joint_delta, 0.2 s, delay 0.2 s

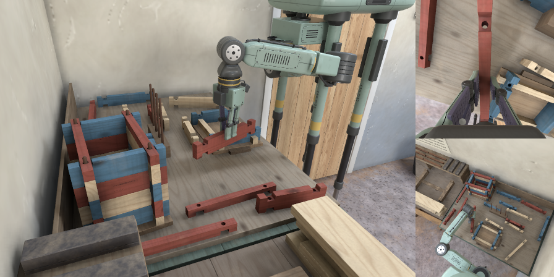R joints -90 101 78 100 -102 -99 -34, 613 317 931, 0 1 -100, 38 -93 -1, 19. Torso joints 617. Base. Camera 963 1061 1340, -32 -82 -47, -93 35 1

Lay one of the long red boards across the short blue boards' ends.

R457534459589434496259490 B500500500
